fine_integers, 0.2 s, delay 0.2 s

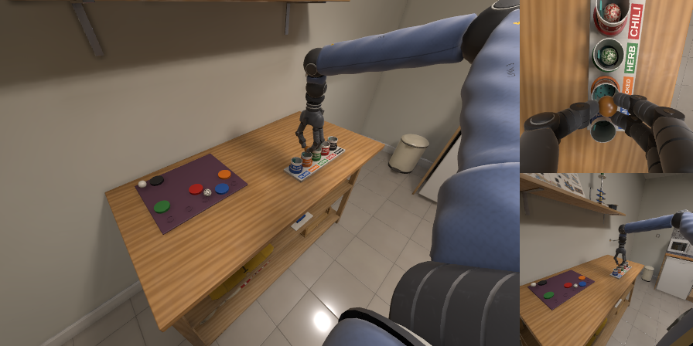R 769 -572 120, -3 -1 -100, -95 -30 3, 18, tips 0 -22 176, 15 19 178, -15 18 178. Base. Head -24 40. Camera 134 -43 627, 70 -31 -64, -41 -91 0
76858,-57172,12032,25139,-18389,-200,1763,0,-2153,17630,1517,1921,17780,-1517,1801,17757,0,0,0,-4218,6946

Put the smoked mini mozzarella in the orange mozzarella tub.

76935,-57028,12092,25144,-18389,-169,250,0,-1741,17509,1517,1586,17665,-1517,1701,17757,1,-6,2,-4216,6945
